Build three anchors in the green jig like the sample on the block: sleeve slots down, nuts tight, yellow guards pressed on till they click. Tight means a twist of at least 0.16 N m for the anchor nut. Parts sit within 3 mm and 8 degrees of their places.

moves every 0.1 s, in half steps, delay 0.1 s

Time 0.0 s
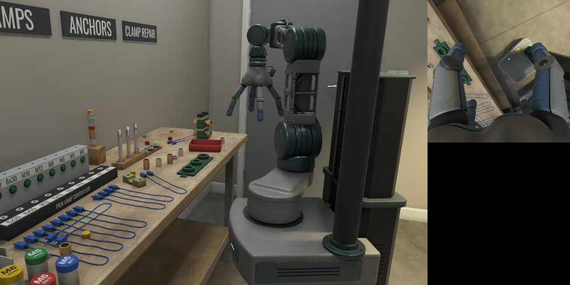C515 R539552552500600500506500400160t500407658i593500658m500593658r407500658e562496493

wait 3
R500496500
R500484500e500484500
R500468500e501466501
R500452500e500456497
R500442500e500454492
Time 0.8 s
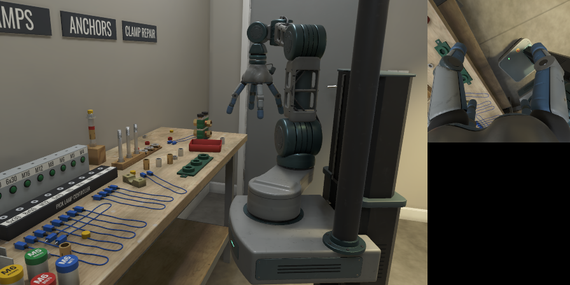C515 R539548553500600500506500400160t500407658i593500658m500593658r407500658e562491493

R499442499e500454492
R499444499e503454494
R500448500e501454499
R500450500e499454501
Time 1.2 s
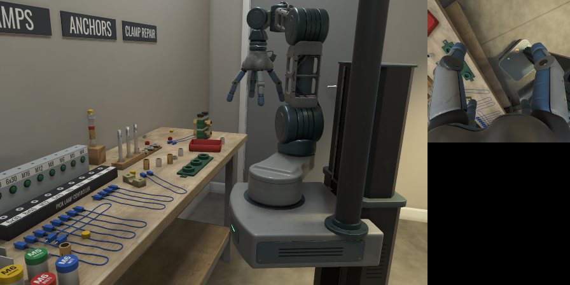C515 R539537553501600501506501400160t500407658i593500658m500593658r407500658e563480492

R500456500e496454507
R500466500e498456514
R500482500e500474511
hold
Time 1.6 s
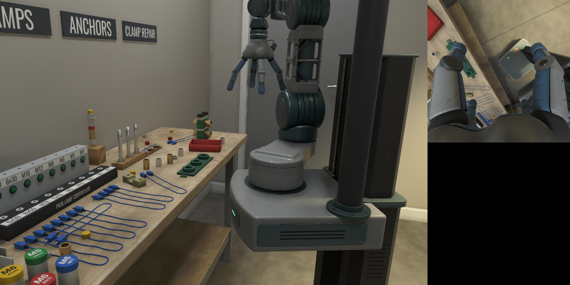C515 R539529553500600500506500400160t500407658i593500658m500593658r407500658e562472493

hold
R500500500
hold
hold
B499500498
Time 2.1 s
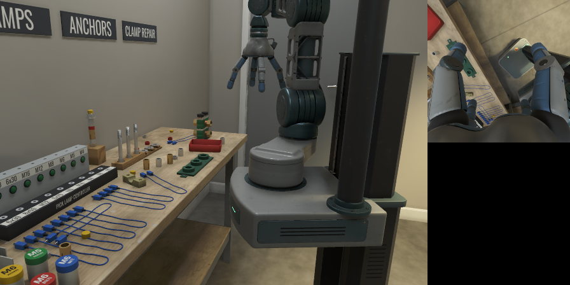C515 R539528552500600500506500400160t500407658i593500658m500593658r407500658e562472493

B495500491
B490500478
B484501464
R503500500 B478501452
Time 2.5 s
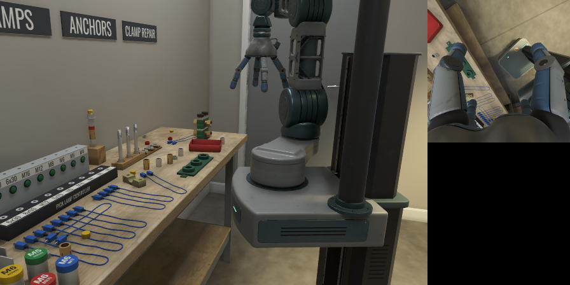C515 R546528553500600500501500400160t500407658i593500658m500593658r407500658e569472493

B473501444
R504500498 B469502437
R503500500 B466502430
B464502427
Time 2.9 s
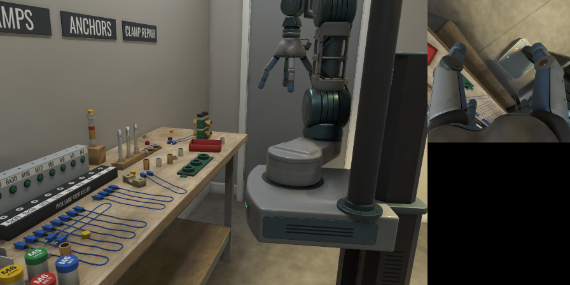C515 R576529553500600500483500401160t500407658i593500658m500593658r407500658e588472489

B463502426
B464503425
B465503428
B468502435
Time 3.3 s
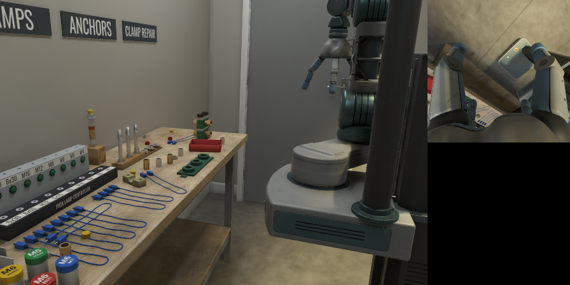C515 R614529545500600500461500408160t500407658i593500658m500593658r407500658e611472480

B471502443
B476501450
B481501461
B486501473
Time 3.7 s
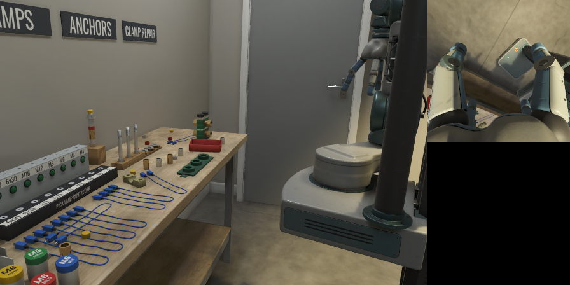C515 R639529534500600500446500416160t500407658i593500658m500593658r407500658e625472471

R496500502 B492501484
B499501492
B508500488
R496498502 B516500474
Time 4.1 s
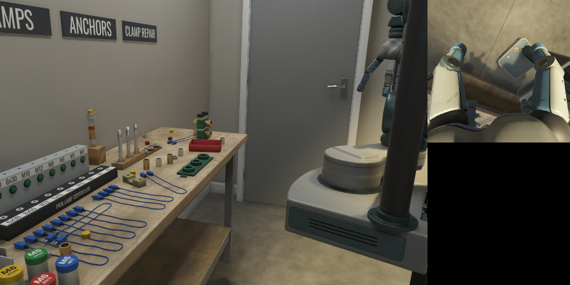C515 R645529531500600500443500418160t500407658i593500658m500593658r407500658e626472470

R499498501 B525500458
R500500500 B532499446
B538498435
R500500500 B542497428
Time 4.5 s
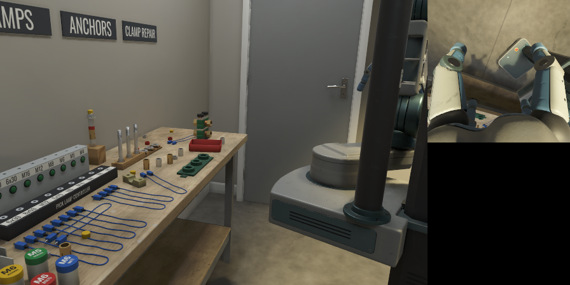C515 R646528532500600500433500426160t500407658i593500658m500593658r407500658e619472474

B544497425
B545497424
B545497426
B542497430
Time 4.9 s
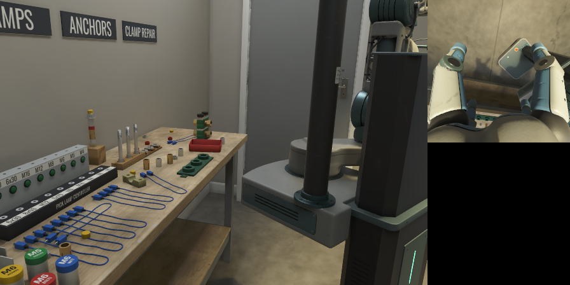C515 R649528532500600500418500443160t500407658i593500658m500593658r407500658e610472482

B537497439
B531498450
B524498463
B515499476
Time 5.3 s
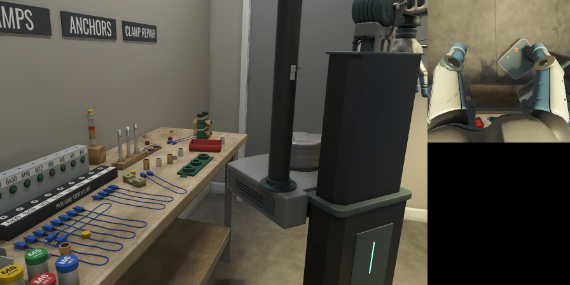C515 R652528532500600500409500458160t500407658i593500658m500593658r407500658e605472488

R500500500 B507499491
B503499505
B503499516
B506499526
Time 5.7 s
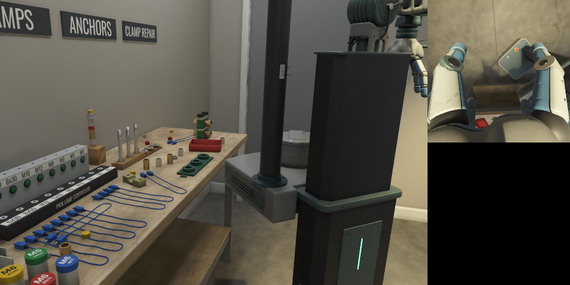C515 R651529533500600500408500460160t500407658i593500658m500593658r407500658e604472491

R499500501 B510499537
R497500503 B513500547
B515500556
B516500563
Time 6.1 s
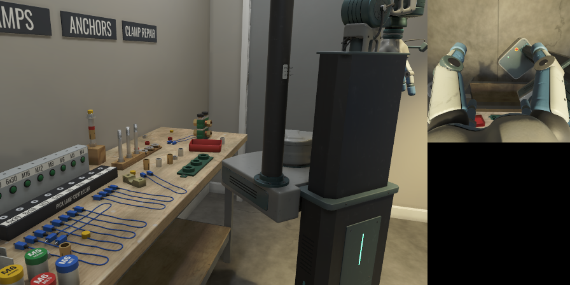C515 R643529547500600500414500449160t500407658i593500658m500593658r407500658e600472500

B518501570
B520501577
B522501580
R499498501 B522501581
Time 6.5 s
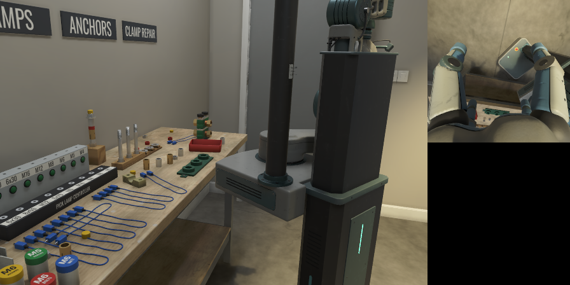C515 R624529568500600500426500433160t500407658i593500658m500593658r407500658e592472514

B522501583
B521501582
B521501579
B520501575
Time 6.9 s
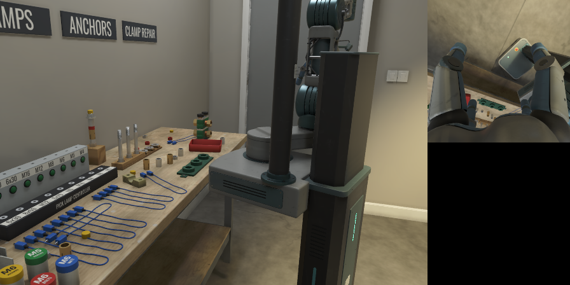C515 R598528587500600500444500417160t500407658i593500658m500593658r407500658e579472527

B518501569
B516501562
R501500499 B514501552
B511501542
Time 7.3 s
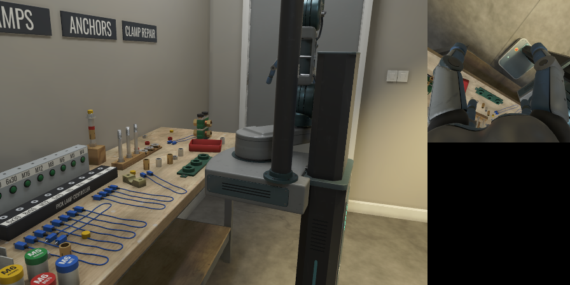C515 R574528597500600500461500408160t500407658i593500658m500593658r407500658e568472534

R501500499 B509501531
B506500520
B503500509
R503500500
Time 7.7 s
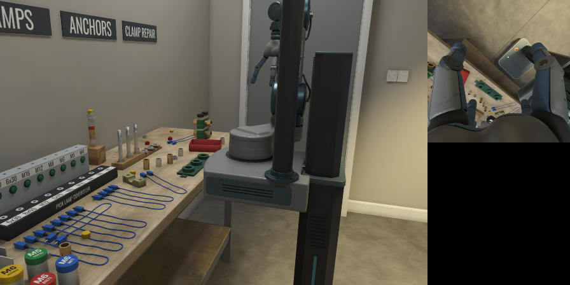C515 R562528600500600500469500405160t500407658i593500658m500593658r407500658e563472536

hold
hold
hold
B500500500
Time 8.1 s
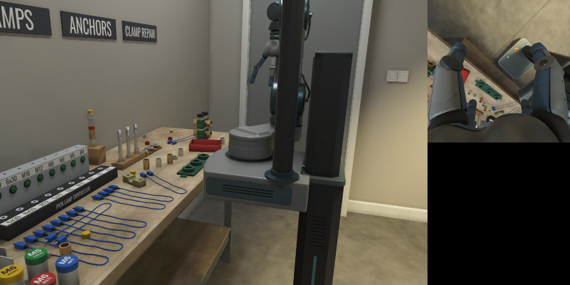C515 R563528600500600500469500405160t500407658i593500658m500593658r407500658e563472536

Re490500490
Re491500480
Re499500477
Re507500479
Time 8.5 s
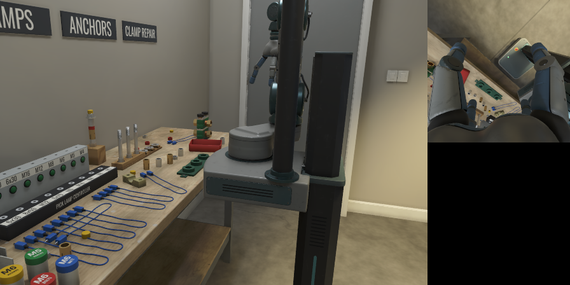C515 R563529600500600500469500405160t500407658i593500658m500593658r407500658e562472534

hold
Re502502483
hold
Rt500504500i496500500m500496500r504500500e498502484
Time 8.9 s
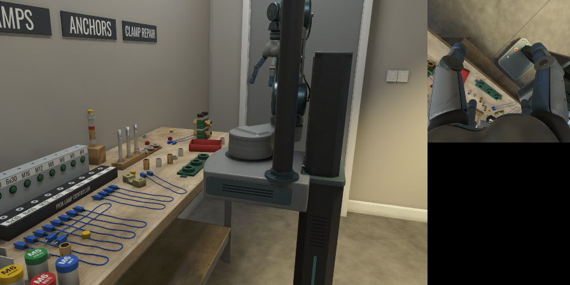C515 R563529600500600500469500405160t500407658i593500658m500593658r407500658e563472531

R494494500501502499500t500512500i488500500m500488500r512500500
R479492499500504500500e508500494
R453496500500508500500t500511499i489500499m500489499r511500499e508500500
R429508499500510500500t500511499i490500499m500490499r510500499e490502504
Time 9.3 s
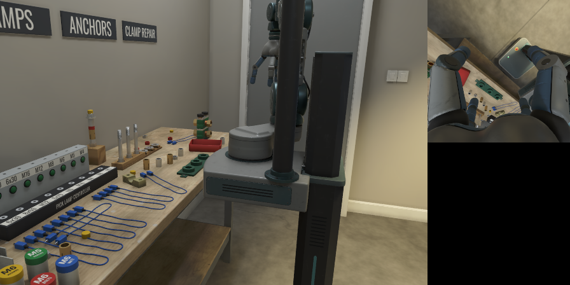C515 R560528600500600500468500405145t500418658i583500658m500582658r418500658e564472529

R412516502500514500500t500512500i489500500m500489500r511500500e476504508
R408520501500514500500t500513500i488500500m500488500r512500500
R407520499500514500500t500513500i488500500m500488500r512500500
R401520500500516500500t500512500i488500500m500488500r512500500
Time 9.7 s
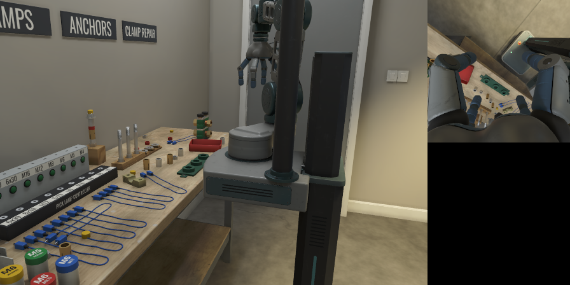C515 R542532601500600500459500409118t500433657i570500658m500570658r430500658e560473532

R391522501500518500500t500512500i488500500m500488500r512500500
R388524501500518500500t500512500i488500500m500488500r512500500
R390524500501516501500t500512500i488500500m500488500r512500500
R388524501501516501500t500512500i488500500m500488500r512500500
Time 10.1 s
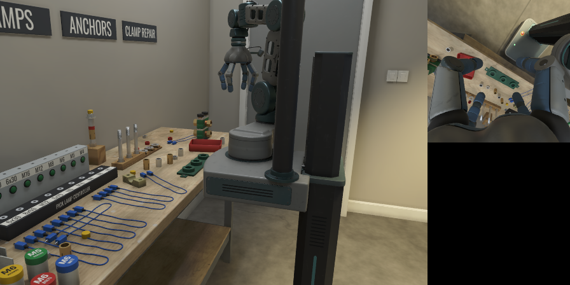C515 R520536601501600500447500415089t500448657i556500658m500556658r444500658e553473539

R388524501499516501500t500512500i488500500m500488500r512500500
R388524501499518501500t500512500i488500500m500488500r512500500
R390524500501518501500t500512500i488500500m500488500r512500500
R390524500501518501500t500511500i488500500m500488500r512500500
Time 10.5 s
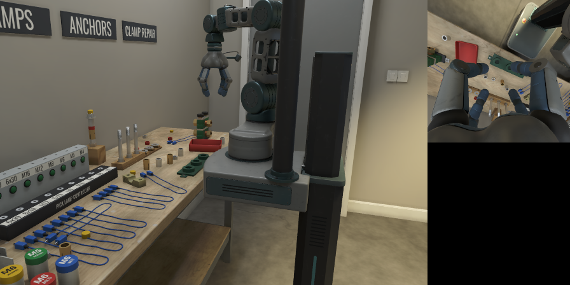C515 R496542602501600500437500422060t500463657i542500658m500542658r458500658e541472549

R390524500500518503500t500505500i488500500m500488500r512500500
R391524501500516503500t500503500i495500500m500495500r505500500
R390524500501516501500i495500500m500495500r505500500
R390524500500518500500t500505499i494500498m500494498r506500498
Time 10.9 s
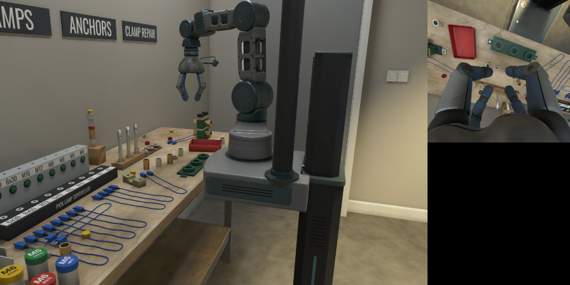C515 R473547602500600500428500431042t500471657i531500658m500531658r469500658e525473557

R387524500500518500500t500501500i497500500m500497500r503500500
R390524500501518501500i499500500m500499500r501500500
R390522500501518501500
R390522500501516501500
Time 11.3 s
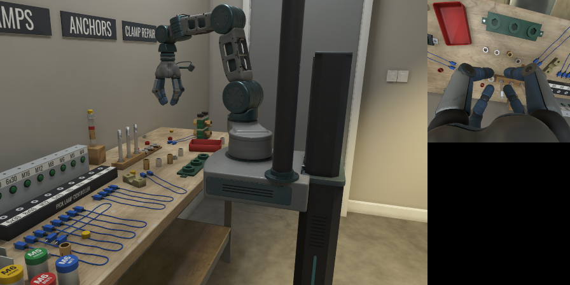C515 R449552602501600500419501441037t500472657i528500657m500528657r472500657e505476563

R391524501501516501500
R394524501501516501500
R408524501500514503500
R434526500500510503500
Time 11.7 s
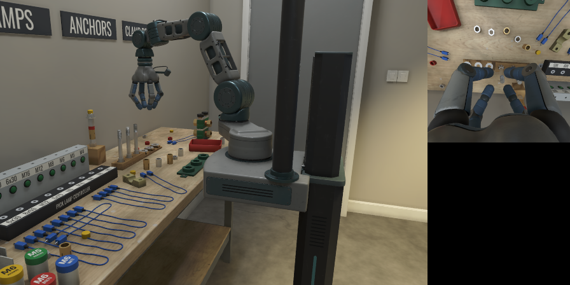C515 R427557603501600500413501451037t500472657i528500657m500528657r472500657e486483567

R462524499501506501500
R484518499
R497512500
R501506501
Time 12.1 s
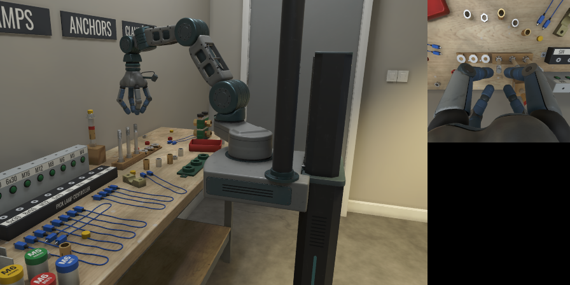C515 R419561603501600500411501454037t500472657i528500657m500528657r472500657e481485568

hold
hold
hold
hold
R500512500
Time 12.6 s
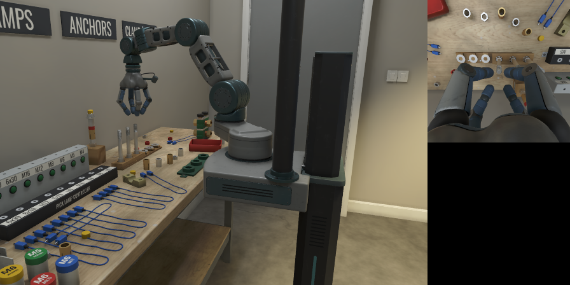C515 R420562603500600500411500454037t500472657i528500657m500528657r472500657e481485568

R500526500
R499544499e499514510
R497554500e495516511
R499560501
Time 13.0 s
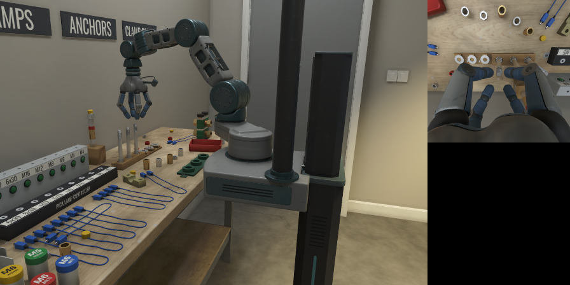C515 R419568603501600500411501454037t500472657i528500657m500528657r472500657e480487569

R499562499
R499562499
R500558500
R499546501
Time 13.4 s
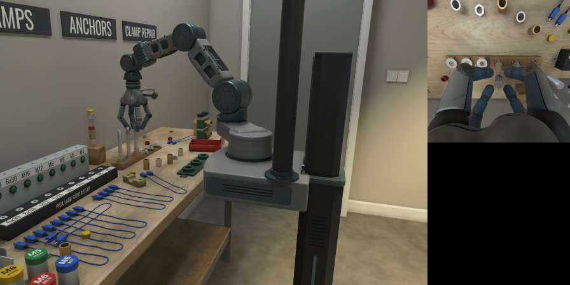C515 R419581603501600500411500454037t500472657i528500657m500528657r472500657e477490571

R499534499
R500518500
hold
hold
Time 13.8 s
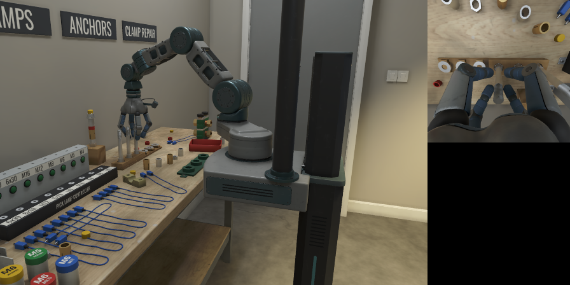C515 R419587603500600500411500454037t500472657i528500657m500528657r472500657e476492572

Rt500505500i495500500m500495500r505500500
hold
Rt500505500
Rt500505500i495500500m500495500r505500500
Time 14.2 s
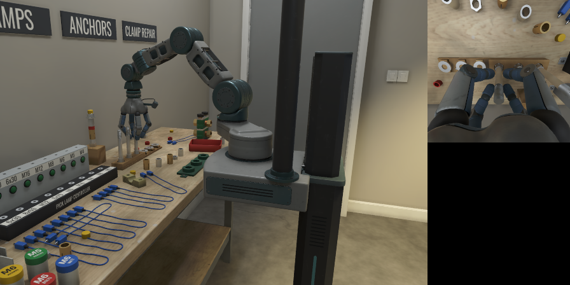C515 R419587603500600500411500454028t500477657i524500657m500524657r476500657e476492572

Rt500505500i495500500m500495500r505500500
Rt500505500m500495500r505500500
Rt500505500i495500500m500495500r505500500
Rt500505500i495500500m500495500r505500500
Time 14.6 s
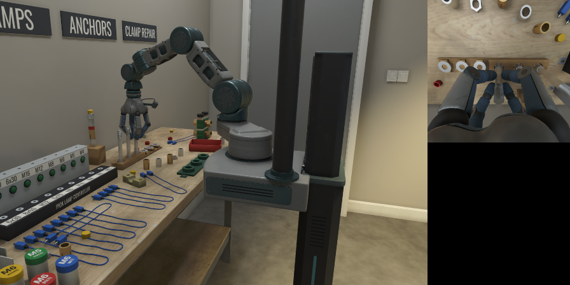C515 R419587603500600500411500454017t500483657i519500657m500519657r481500657e476492572

Rt500505500i495500500m500495500r505500500
Rt500500499i495500500m500495500r505500500
Rt500502499i498500499m500498499r501500499
Rt500507497i490500495m500490495r509500495
Rt500513494i482500490m500482490r517500490
Rt500516491i478500486m500477486r522500486
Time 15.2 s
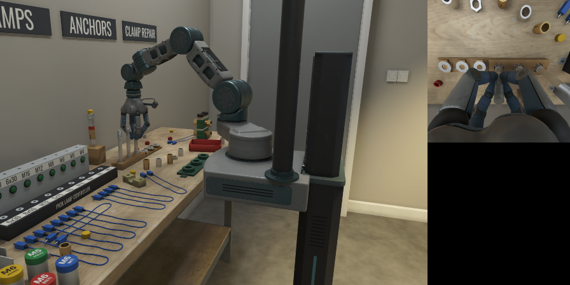C515 R419587603500600500411500454010t500486657i515500657m500515657r486500657e476492572

Rr521500487
Rt500514492i479500487
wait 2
R500482500
R501462499
R506436494
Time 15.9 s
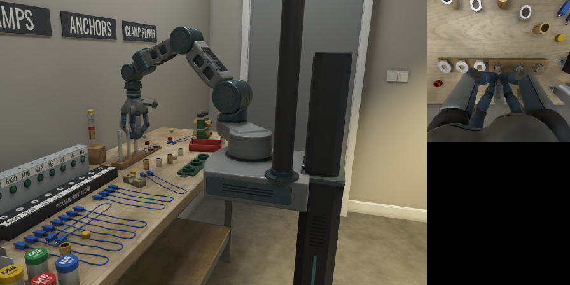C515 R419585603500600500411500454010t500486657i515500657m500515657r486500657e477491571

R517420488
R538426475
R560446460
R578474447
